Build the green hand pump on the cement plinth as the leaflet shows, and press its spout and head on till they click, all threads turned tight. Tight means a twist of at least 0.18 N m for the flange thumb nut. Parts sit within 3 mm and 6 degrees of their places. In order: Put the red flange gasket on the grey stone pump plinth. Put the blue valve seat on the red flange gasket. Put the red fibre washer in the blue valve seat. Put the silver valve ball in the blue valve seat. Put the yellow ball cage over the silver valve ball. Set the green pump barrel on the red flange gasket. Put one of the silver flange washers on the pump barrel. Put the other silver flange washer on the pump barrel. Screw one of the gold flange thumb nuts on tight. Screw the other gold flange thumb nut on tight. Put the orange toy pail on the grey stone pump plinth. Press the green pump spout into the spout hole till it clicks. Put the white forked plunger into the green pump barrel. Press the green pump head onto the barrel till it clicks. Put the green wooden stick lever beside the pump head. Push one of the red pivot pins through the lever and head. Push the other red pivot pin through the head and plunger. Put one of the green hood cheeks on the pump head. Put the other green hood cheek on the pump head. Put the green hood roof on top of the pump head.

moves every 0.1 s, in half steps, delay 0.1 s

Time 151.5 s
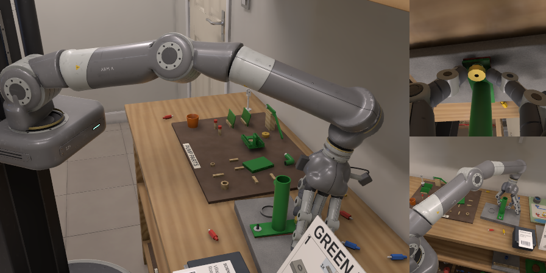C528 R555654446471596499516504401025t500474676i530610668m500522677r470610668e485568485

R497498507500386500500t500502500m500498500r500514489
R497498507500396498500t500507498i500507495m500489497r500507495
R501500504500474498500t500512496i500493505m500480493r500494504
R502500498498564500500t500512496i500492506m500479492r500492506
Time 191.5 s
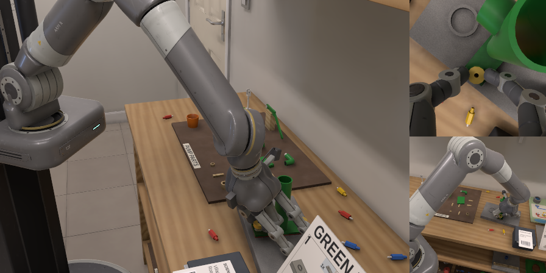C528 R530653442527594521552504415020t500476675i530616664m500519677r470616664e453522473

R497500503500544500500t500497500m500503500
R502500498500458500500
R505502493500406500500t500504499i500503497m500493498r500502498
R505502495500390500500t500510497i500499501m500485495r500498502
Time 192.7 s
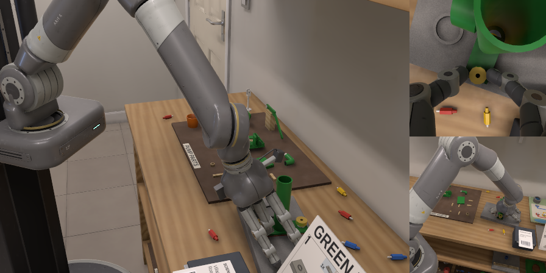C528 R530653442526594522556504418024t500474676i530621661m500521677r470621660e453523472

R505500497500408500500t500513496i500494505m500482494r500497503e524544458
R500500500500492500500t500513495i500492506m500482493r500493505
R497500503500574500500t500509497i500496503m500488496r500496503
R493498504500606500500t500502499i500502498m500498499r500501499
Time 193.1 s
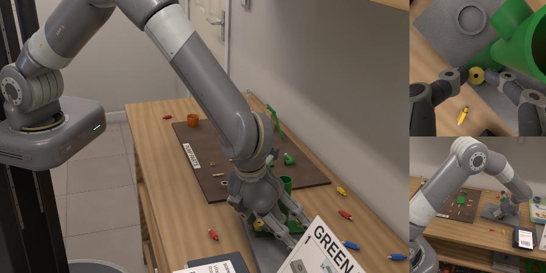C528 R530653442524594525566504425019t500476675i530614665m500518677r470615665e454524470

R495500505500602500500t500498500i500506495m500502500r500505496
R497498503500566500500t500497500m500502500
R498498500500524500500r500503498
hold
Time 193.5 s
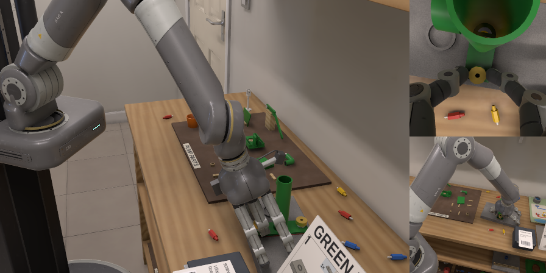C528 R529653442533594511521504402024t500474675i530620660m500521677r470620661e452519479

R500502500500500500500
Rt500501500
R500500502500496500500m500501500
R502500500500460500500t500500501i500502498m500502500r500502498
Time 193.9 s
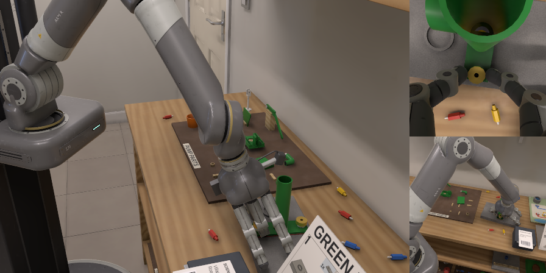C528 R529653442533594511522504403024t500474675i530620660m500521677r470620661e452519479

R503500497500418500500t500500501i500504497m500500501r500505496
R505500495500396500500t500500501m500499500
R505500497500392500500t500504498i500500501m500493498r500501499
R502500500502456500500t500510496i500494505m500486495r500496504
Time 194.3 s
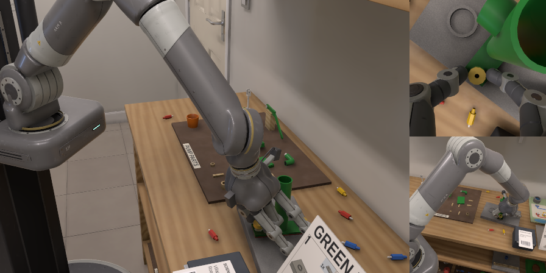C528 R530653443518594529581503441024t500474676i530624657m500521677r470623659e455527467

R498500500502548502500t500499500i500501500m500504501r500503498
R493498504500598500500i500502498m500507502e486458556
R493498504500608500500t500497501m500508502r500504496
R496500501500560500500m500505501
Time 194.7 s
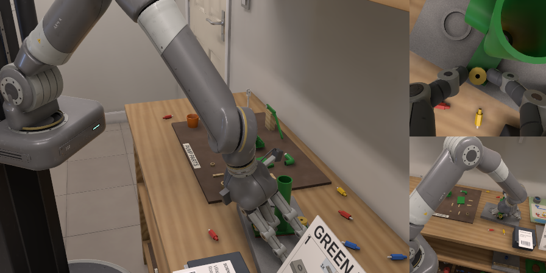C528 R530653443530594517538505408028t500474676i530624657m500525678r470624658e453521476

R502500498498474500500t500499500m500501500
R505500495498414500500t500502500m500498500r500502498
R507502494500392500500t500504499i500499501m500493498r500502498
R503500497502422500500t500502500i500501500m500498500r500504497
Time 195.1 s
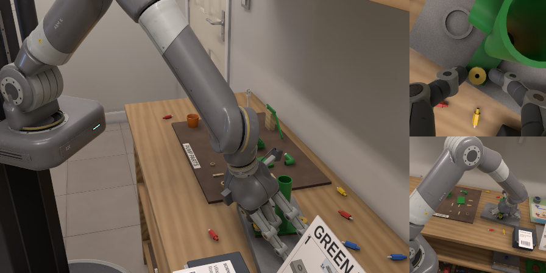C528 R530653443520594528575504434027t500474676i530624657m500524678r470621660e455526468

R498500500502510500500t500502499i500500501m500496499
R495498503500582500500t500503499m500497499
R493498506500606500500t500502500m500499500
R497500503500586500500t500499500i500501499m500502500
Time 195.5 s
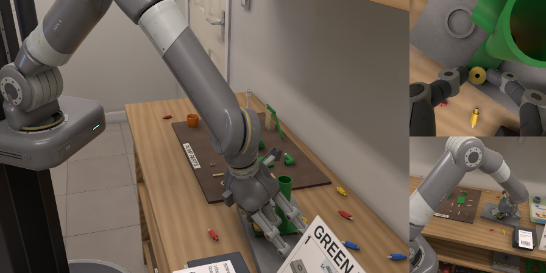C528 R530653443529594520545505411023t500476675i530624658m500522678r470624657e452522474

R500500498500510500500t500498500m500502500
R503500497498432500500t500501500m500498500
R505502493500396500500t500506498i500496503m500489497r500496503
R505502497500398500500t500512496i500493506m500482494r500493506e524548452
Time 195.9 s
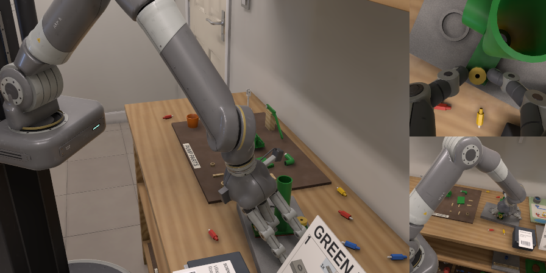C528 R530654443522594527570504428023t500475675i530624657m500521677r470624658e454525469

R502500500500474500500t500513496i500493506m500481493r500493506
R497498503500562500500t500510497i500495504m500487495r500495504
R493498506500602500500t500504499i500501499m500496499r500501499
R495498505500604500500t500499500i500504496m500501500r500504496
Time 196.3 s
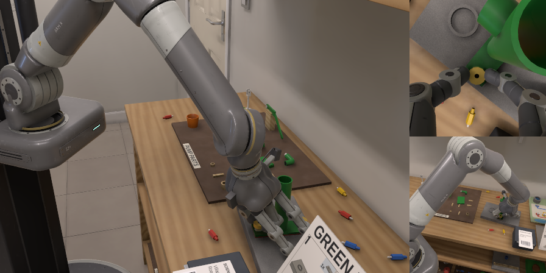C528 R530654443527594521552504415019t500477675i530617663m500520677r470617663e453523473

R498498502500544500500t500497500i500505496m500502500
R502500498500458498500
R505502493500406500500t500503499i500502498m500493498r500502498
R505502495500390500500t500509498i500495504m500485496r500497503
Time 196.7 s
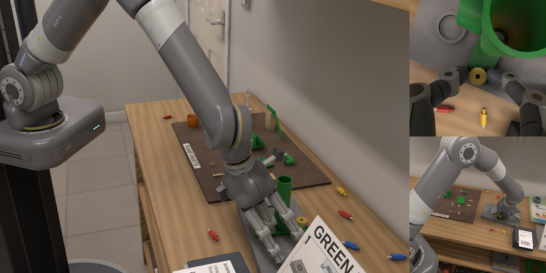C528 R530653442524594524563504423024t500474675i530622659m500521677r470622659e453524470

R502500500500438500500t500514496i500492506m500480493r500495505
R498500500502530502500r500492506
R495500503502592500500t500507498i500499501m500491497r500498501e486460550
R493498506500608500500t500499500i500505496m500501500r500504496
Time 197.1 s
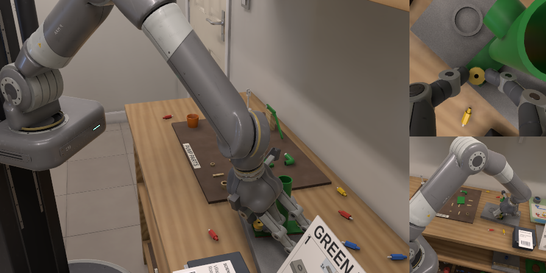C528 R530654442526594524559504419020t500476675i530615664m500519677r470615664e453524471

R495500503500574500500t500497500m500502500
R500500500500490500500
R503500497500422500500t500501500i500505496m500497499r500504497
R507502494500394500500t500508498i500499501m500488496r500499501
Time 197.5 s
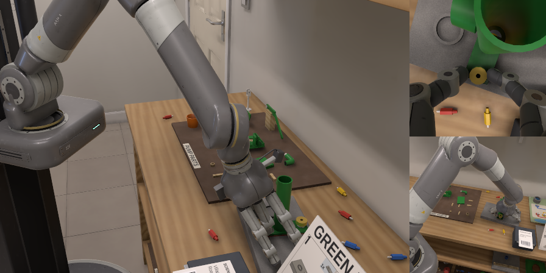C528 R530653443526594523557504418025t500474675i530621659m500522677r470622659e453523472

R505500497500410500500t500513496i500495504m500481493r500496504
R500500500500492500500t500514495i500492506m500481493r500492506
R494500501500574500500t500509497i500496503m500488496r500496503
R493498504500606500500t500502499i500503498m500498499r500502498
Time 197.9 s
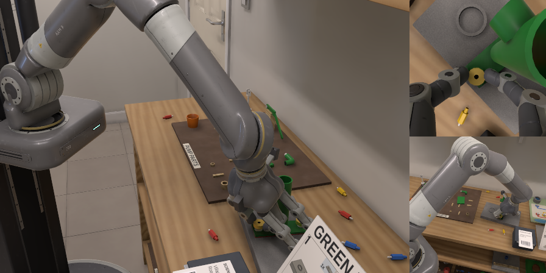C528 R530654443523594526566504425019t500476675i530616663m500519677r470616663e454524470

R495500503500598500500t500498500i500506496m500501500r500506495
R496500501500526500500m500501500r500505496
R500500498500444500500t500499501i500505496m500502501r500505496
R505502493500402500500t500504499i500500499m500492498r500501500
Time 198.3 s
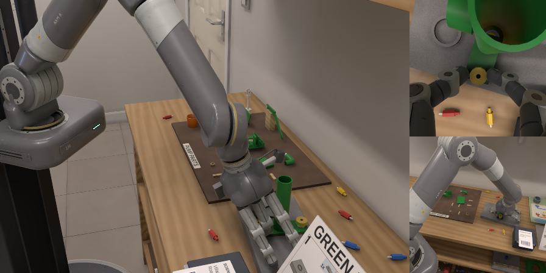C528 R530653443528594521550504414024t500474675i530623659m500522677r470622659e452522472

R507500496500392500500t500510497i500497503m500485495r500496504
R502498500500456500500t500513496i500493506m500481493r500492506
R497500503500548500500t500511496i500493505m500484494r500494505e494480528
R495498505500598500500t500505499i500498501m500494498r500501499
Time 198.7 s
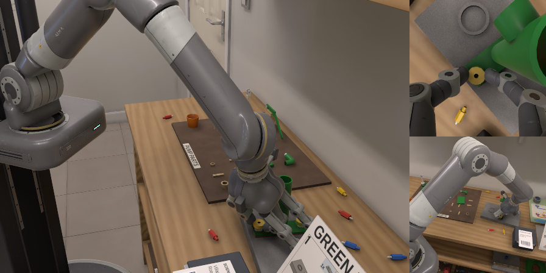C528 R530654442521594527572504430019t500476675i530618663m500519677r470617663e454525468

R495498505500608500500t500499500i500504496m500501500r500506495
R497498503500560500500t500497500m500502500
R500500500500474500500
R503502495500416500500t500502500i500504497m500495499r500502498
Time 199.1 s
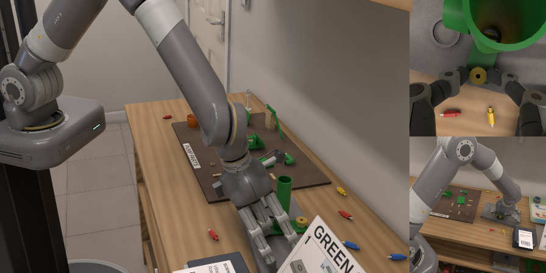C528 R530653443529594518544504410025t500475675i530621660m500523678r470622659e452521474

R505502495500394500500t500508498i500497503m500486496r500496503
R503500497500424500500t500513496i500493505m500480493r500493506
R500500500502510500500t500513496r500492506
R495498503502582500500t500508498i500498501m500490497r500497502
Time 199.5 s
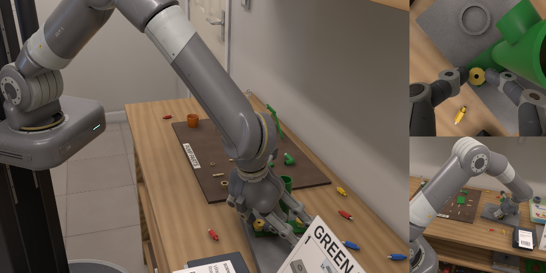C528 R530654442519594529577504436019t500476675i530616664m500518677r470617663e454526467

R493498506500606500500t500501500i500505496m500499500r500504497
R495500505500598500500t500498500m500502500r500506495
R497500503500558500500t500497500i500505497r500505496
R498500500500520500500t500498500
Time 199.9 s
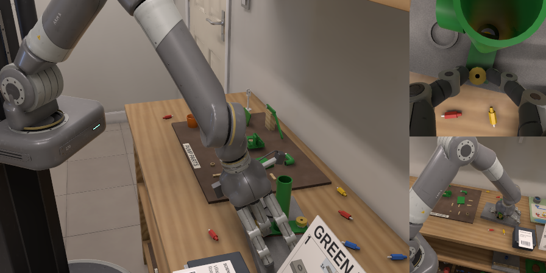C528 R530653443533594512523505403024t500475675i530621660m500522678r470620660e451519477

Rt500500499m500499499
Rt500501500
R500500502498488500500
R502500498498448500500i500500499e507516476
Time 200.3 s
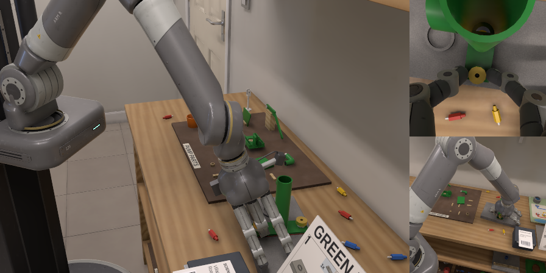C528 R529654443533594512524504403024t500474675i530622659m500522677r470621659e451519477

R503498495498410500500t500502501i500503498m500502501r500504497
R505498495500392502500t500501500i500502498m500498500r500503498
R505500495500402502500t500505499i500501499m500491498r500497502
R502500498502484500500t500510496i500494505m500483494r500493506
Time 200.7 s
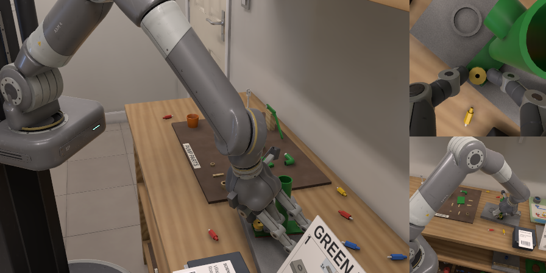C528 R530653442516594530582504444023t500475676i530623658m500521677r470624658e455528467

R496500501502570500500t500513495i500492506m500481493
R493498504500604500500t500509497i500496503m500489496r500499501
R495498503498600500500t500502499i500503497m500498499r500503497
R496498501500536500500t500498501i500508493m500504501r500506495
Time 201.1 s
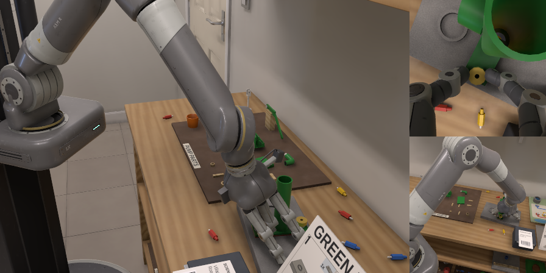C528 R530654443530594515534504406021t500476675i530617663m500520677r470619662e452521476

R500498498500452500500i500507494m500502501
R505502493500404500500t500503500i500502498m500491498r500502499
R507502496500390500500t500509497i500496504m500484495r500493506
R502500500500446500500t500514495i500492506m500480492
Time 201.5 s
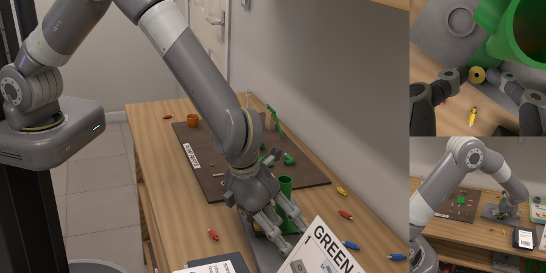C528 R530653442518594529580504439020t500476676i530622659m500519677r470623659e454527467

R497500503502540500500t500512495m500483493
R495498505500594500500t500506498i500499500m500493497r500501500
R495498505500606500500t500499501i500506495m500501501r500505496e488458568
R497498503500568500500t500497501m500502501
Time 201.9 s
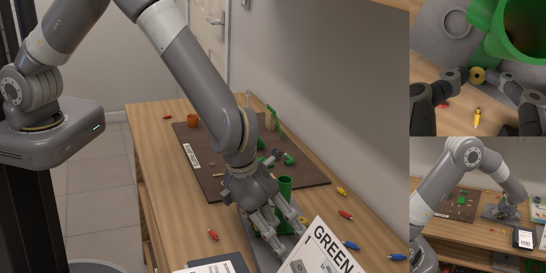C528 R530654443529594517540504409020t500476675i530618662m500520677r470620661e452521475

R500498500500484500500t500496500m500503500
R503502495500418500500t500503499i500503498m500495498r500503497
R505502493500394500500t500509497i500499502m500486495r500499500
R503500497500416500500t500514496i500495505m500480493r500495504
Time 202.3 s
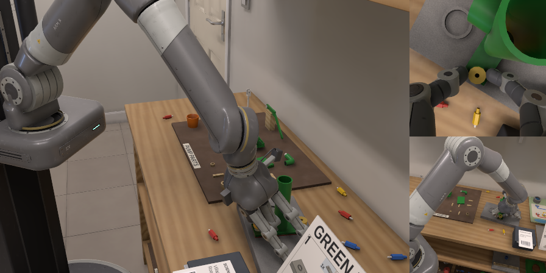C528 R530654442520594528574504433022t500475676i530624658m500520677r470621660e454526468

R500500502500502500500t500514495i500493506m500480493r500492506
R497500503500580500500t500509497i500497503m500488496r500498502
R495498505500606500500t500502499i500503497m500498499r500505496
R495500505500592500500t500498500i500506495m500502500r500509493
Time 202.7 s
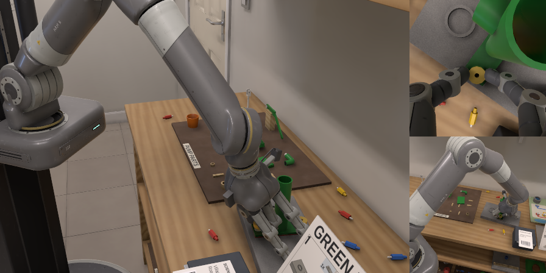C528 R530654442528594519547504412020t500476675i530619662m500520677r470613667e452522473

R498500502500518500500t500497500m500502500
R503500497500438500500t500500501i500504497m500500501r500509492
R507502492500400500500t500506499i500499500m500490498r500505495
R505500495500396500500t500511496i500495504m500483494r500500499
